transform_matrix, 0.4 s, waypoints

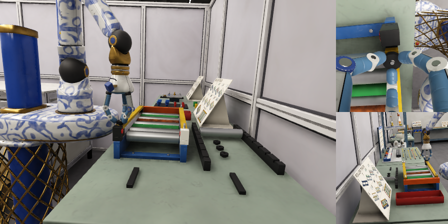R 301 -170 125, 0 0 -100, -82 58 0, 22, tips 0 -19 145, 16 10 146, -17 10 146. Base. Camera 485 -837 286, -3 98 -19, 100 4 4
matrix: -0.576 -0.818 0.003 0.301 -0.818 0.576 -0.003 -0.170 0.001 -0.004 -1.000 0.125; gripper: 0.022; thumb: 0.000 -0.019 0.145; index: 0.016 0.010 0.146; middle: -0.017 0.010 0.146
base: 0.000 0.000 0.000

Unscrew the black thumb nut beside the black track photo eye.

matrix: -0.689 -0.724 0.003 0.301 -0.724 0.689 -0.003 -0.170 0.000 -0.004 -1.000 0.128; gripper: 0.026; thumb: 0.000 -0.020 0.145; index: 0.018 0.010 0.146; middle: -0.018 0.010 0.146
